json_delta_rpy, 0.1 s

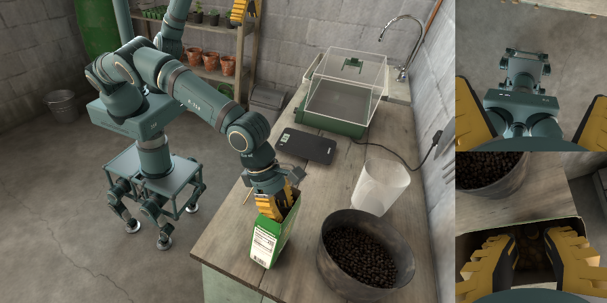R 790 -399 171, 50 -7 -86, -14 -99 0, 28. L 505 10 449, 0 0 -100, 0 -100 0, 87. Camera 835 -781 635, -33 70 -64, 89 45 3

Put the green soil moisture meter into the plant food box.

{"right": {"grip": 0.31}}
